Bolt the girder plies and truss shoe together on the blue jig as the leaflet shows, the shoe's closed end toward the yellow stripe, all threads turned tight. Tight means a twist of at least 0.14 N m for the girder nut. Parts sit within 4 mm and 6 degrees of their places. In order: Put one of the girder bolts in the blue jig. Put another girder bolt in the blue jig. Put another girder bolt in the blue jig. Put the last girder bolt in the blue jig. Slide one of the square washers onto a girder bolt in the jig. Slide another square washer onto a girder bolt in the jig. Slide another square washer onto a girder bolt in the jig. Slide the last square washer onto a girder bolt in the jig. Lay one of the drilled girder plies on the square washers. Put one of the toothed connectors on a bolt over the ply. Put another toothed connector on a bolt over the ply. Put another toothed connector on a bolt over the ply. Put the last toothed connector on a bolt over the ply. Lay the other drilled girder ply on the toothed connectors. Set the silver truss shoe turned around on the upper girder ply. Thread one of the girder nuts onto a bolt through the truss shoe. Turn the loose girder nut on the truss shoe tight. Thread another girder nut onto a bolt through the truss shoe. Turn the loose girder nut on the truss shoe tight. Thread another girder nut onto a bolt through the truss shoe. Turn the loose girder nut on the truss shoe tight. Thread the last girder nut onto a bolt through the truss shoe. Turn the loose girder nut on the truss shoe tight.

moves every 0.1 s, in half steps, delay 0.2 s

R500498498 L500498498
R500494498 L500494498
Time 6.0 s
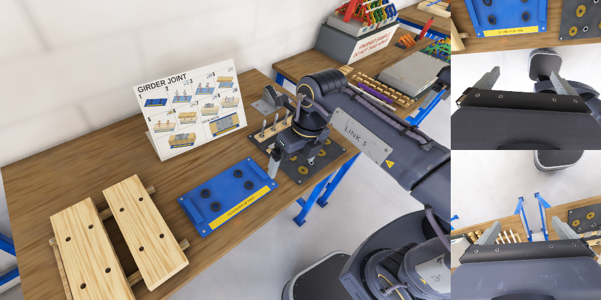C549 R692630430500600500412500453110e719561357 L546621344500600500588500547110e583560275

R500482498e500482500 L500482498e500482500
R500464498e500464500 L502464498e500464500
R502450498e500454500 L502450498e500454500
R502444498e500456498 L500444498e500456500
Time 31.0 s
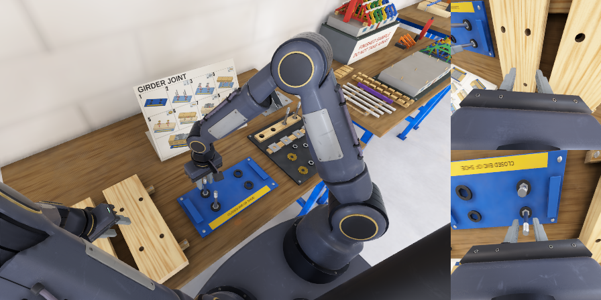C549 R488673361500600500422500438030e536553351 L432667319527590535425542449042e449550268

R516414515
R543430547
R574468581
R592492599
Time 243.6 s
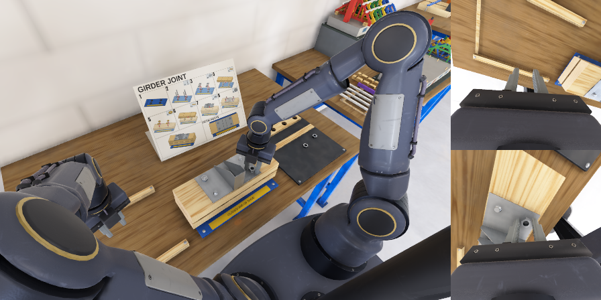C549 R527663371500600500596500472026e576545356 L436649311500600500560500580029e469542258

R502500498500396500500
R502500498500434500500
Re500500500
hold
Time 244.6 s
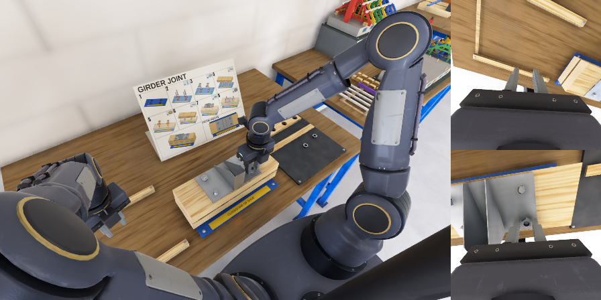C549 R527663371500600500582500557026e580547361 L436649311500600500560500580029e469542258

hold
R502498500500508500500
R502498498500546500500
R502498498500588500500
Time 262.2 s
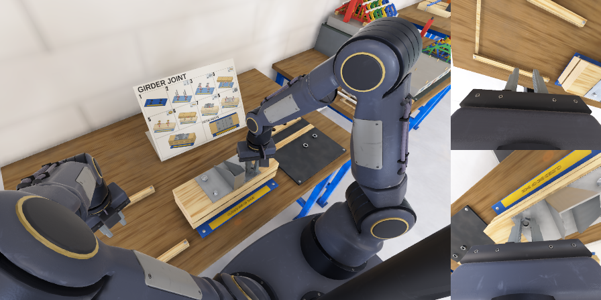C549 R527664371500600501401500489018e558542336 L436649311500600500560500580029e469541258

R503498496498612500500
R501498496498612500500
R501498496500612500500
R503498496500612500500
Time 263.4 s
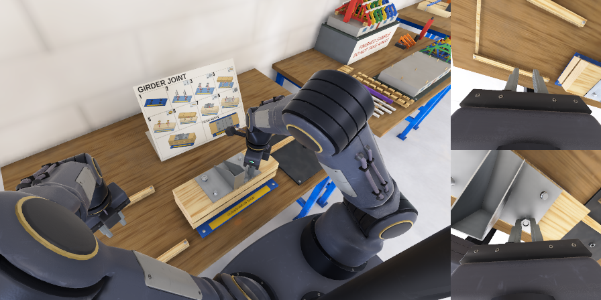C549 R527664371500600500528500596018e537552315 L436649311500600500560500580029e469541258

hold
hold
hold
hold
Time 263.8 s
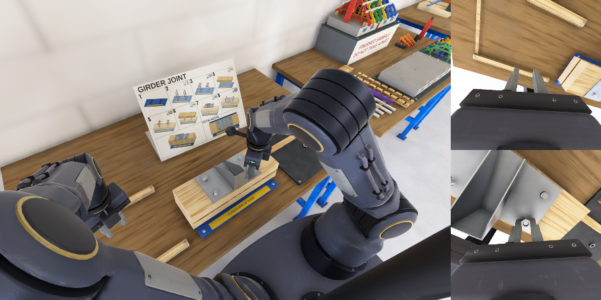C549 R527664371500600500528500596024e538551315 L436649311500600500560500580029e469542258

R504500499500492500500
R504500499500452500500
R502500498500410500500
R502498500500388500500
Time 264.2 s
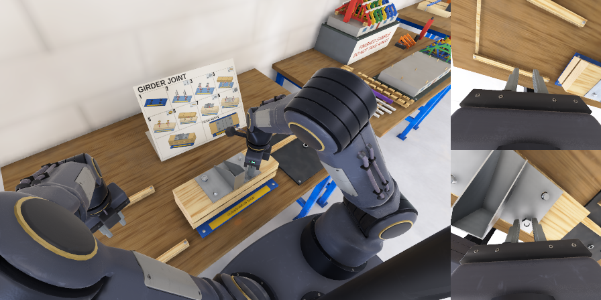C549 R527664371500600500522500597026e538551315 L436649311500600500560500580029e469542258

R502498500500386500500
R502498500500386500500
R502498498500386500500
R502498498500386500500e535488536
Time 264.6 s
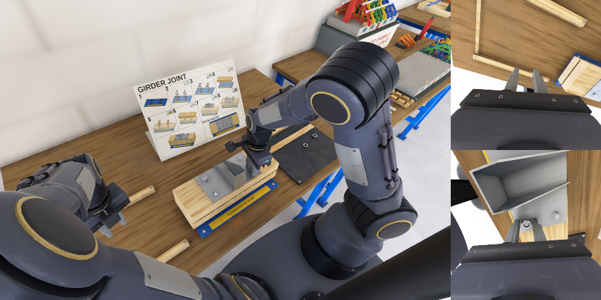C549 R527664371500600500446500584026e546546323 L436649311500600500560500580029e469542258

R504500499500384500500
R504500501500384500500
R502498500500382500500
R502498500500386500500
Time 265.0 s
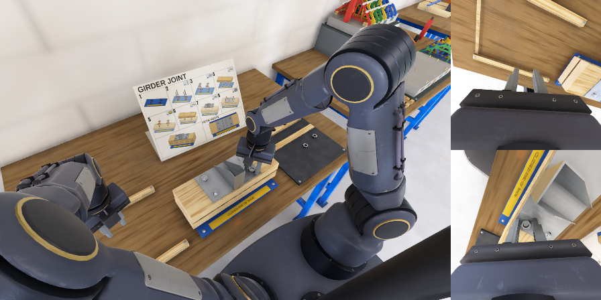C549 R527664371500600500401500516026e554543331 L436649311500600500560500580029e469542258

R502498498500384500500
R502500498500384500500
R502500498500386500500
R502500498500386500500
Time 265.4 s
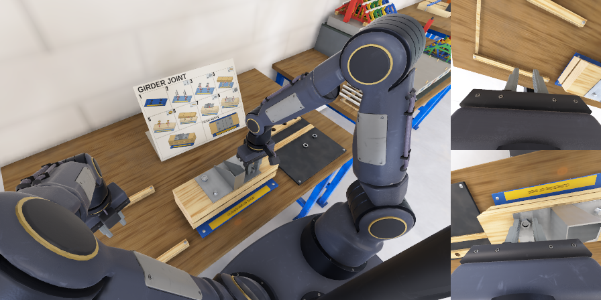C549 R527664371500600500422500437026e561542339 L436649311500600500560500580029e469542258

R502498498500384500500e524504528
R502498498500384500500
R502498498500386500500
R502500500500384500500
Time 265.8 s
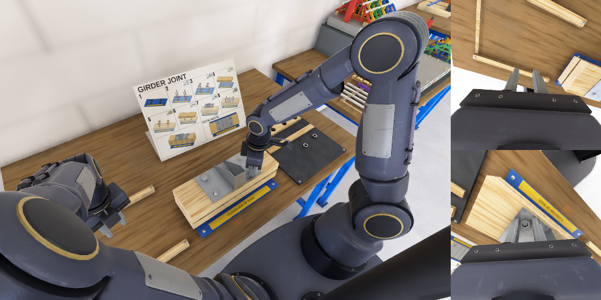C549 R527664371500600500495500400026e567542346 L436649311500600500560500580029e469542258

R502500500500384500500
R502498498500386500500
R502498498500386500500
R502498498500384500500
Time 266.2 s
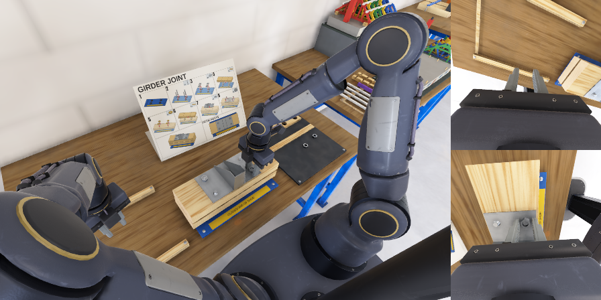C549 R527664371500600500570500429026e573544353 L436649311500600500560500580029e469542258

R502500500500386500500
R502500500500386500500e517510523
R502500498500384500500
R500498498500384502500
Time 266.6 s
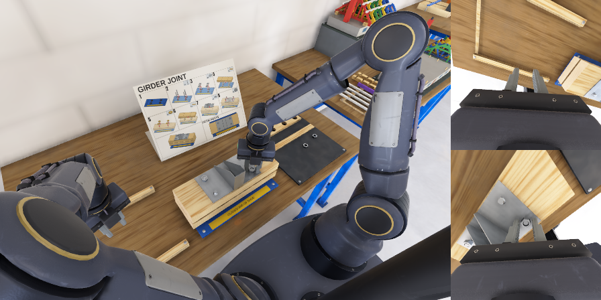C549 R527664371500600500600500504026e577546359 L436649311500600500560500580029e469542258

R502498498500384500500
R502500498500386500500
R500500498500394500500
R502500498500432500500
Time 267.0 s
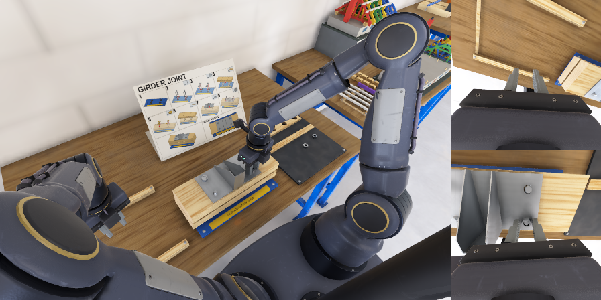C549 R527664371500600500563499578026e581549364 L436649311500600500560500580029e469542258

hold
R502498498
hold
R502498500500500500474
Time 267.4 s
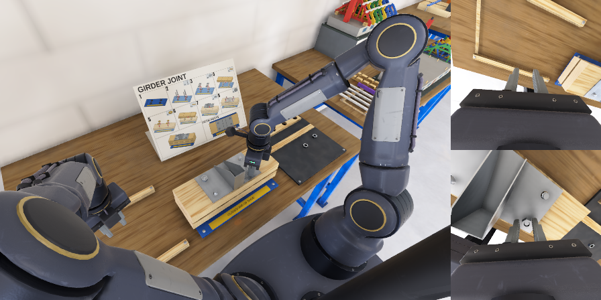C549 R527664371500600500527500596026e584551367 L436649311500600500560500580029e469542258

hold
hold
hold
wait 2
R500500498500508500500
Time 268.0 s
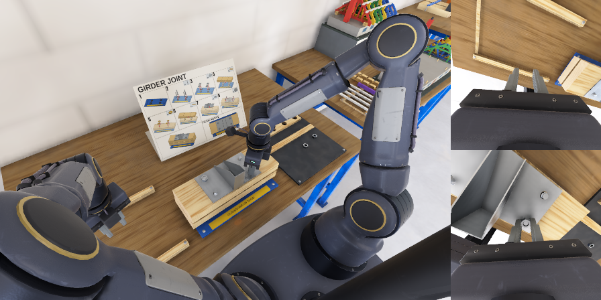C549 R527664371500600500527500596018e584551367 L436649311500600500560500580029e469542258

R500500498500546500500
R500500498500588500500
R503500496500608500500e480484475
R503500496500612500500
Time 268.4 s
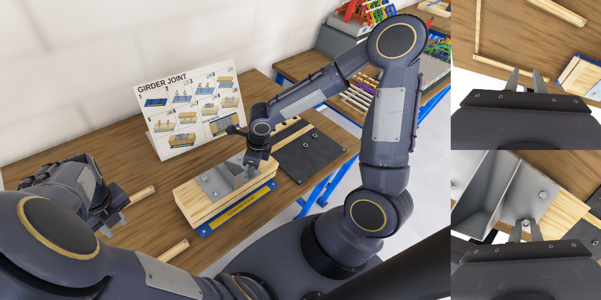C549 R527664371500600500539500592018e583551366 L436649311500600500560500580029e469542258

R502500498500614500500
R502500498500614500500
R502500498500614500500
R502500498500614500500
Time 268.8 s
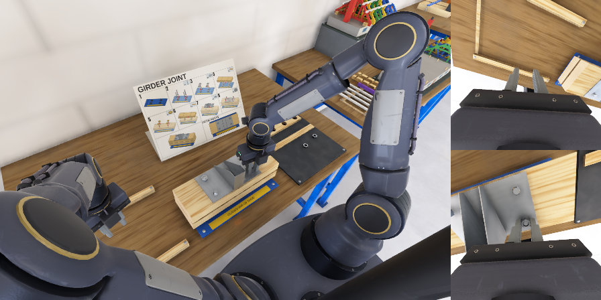C549 R527664371500600500593500536018e579547361 L436649311500600500560500580029e469542258

R502500498500612500500
R502500498500612500500e472490471
R503500496500614500500
R503500496498616500500
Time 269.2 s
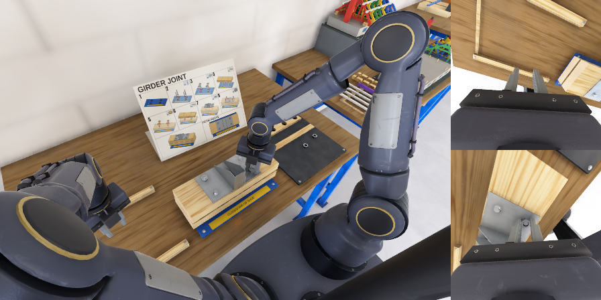C549 R527664371499600500590501456018e576545356 L436649311500600500560500580029e469542258

R502500498498614500500
R502500498498612500500
R503500496498612498500
R503500496498612498500
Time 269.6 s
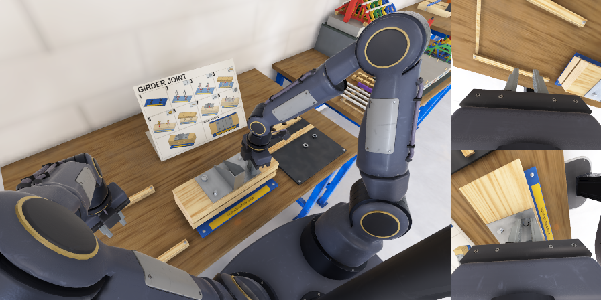C549 R527664371499600500528501404018e571543350 L436649311500600500560500580029e469542258

R503500496498614500500e465498464
R503500496500614500500
R503500496500616500500
R503500496498614500500
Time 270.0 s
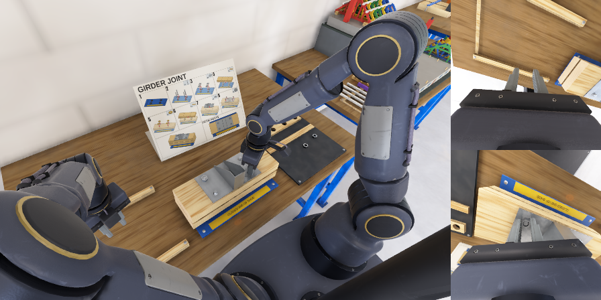C549 R527664371500600500450500414018e565542343 L436649311500600500560500580029e469542258

R503500496498614500500
R503500496498612500500
R503500496498612500500
R503500496498614500500
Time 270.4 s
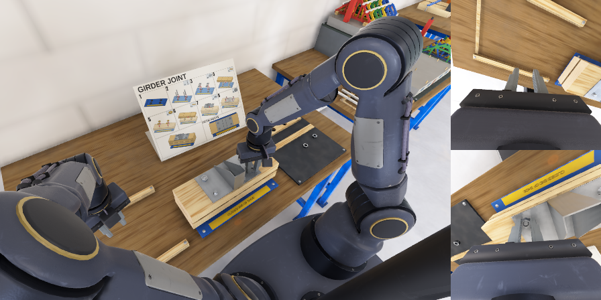C549 R527664371500600501402500479018e558542336 L436649311500600500560500580029e469542258

R503500496500614500500
R503500496500604500500
R503500496498568500500
R500500498498526500500
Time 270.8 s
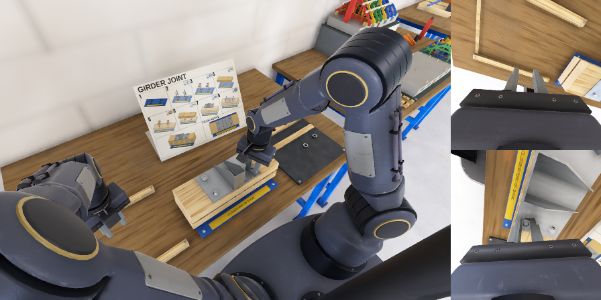C549 R527664371500600500418499557018e551544328 L436649311500600500560500580029e469542258

hold
hold
R503500496500498500510
R503500496500498500508
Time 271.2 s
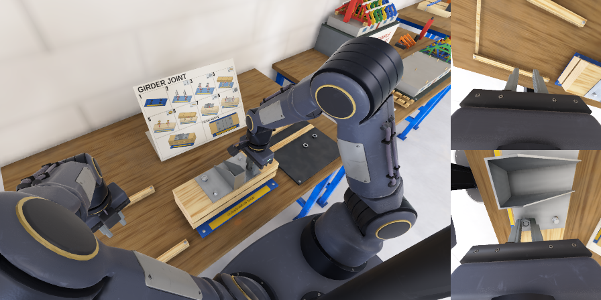C549 R527664371500600500440500580018e548545325 L436649311500600500560500580029e469542258

hold
hold
R502498500498492500500
R502498500500456500500
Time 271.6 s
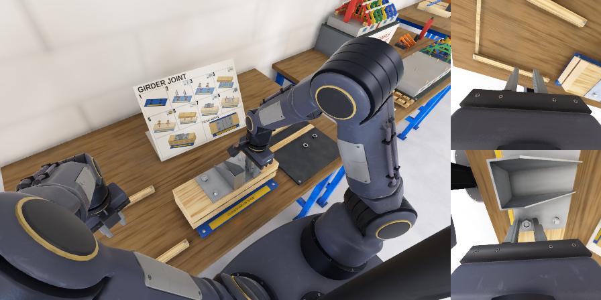C549 R527664371500600500439500579028e548545325 L436649311500600500560500580029e469542258

R502500500500414500500
R504500499500392500500
R502498500500388500500
R502498498500388500500e533492536
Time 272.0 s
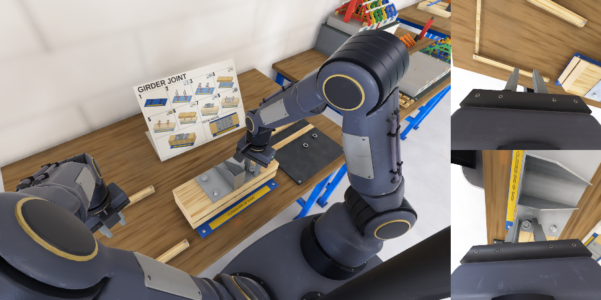C549 R527664371500600500413500549026e551544328 L436649311500600500560500580029e469542258

R502498500500390500500
R502500498500390500500
R502500500500388500500
R502498498500390500500
